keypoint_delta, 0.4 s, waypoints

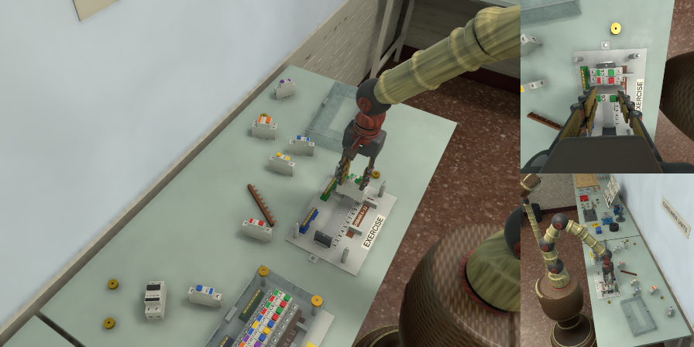R 255 860 759, 0 100 0, 85 0 -53, 43. Base. Camera 975, 0 74 67, 100 0 0

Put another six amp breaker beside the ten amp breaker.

R501512507509500496492500506 B500500500
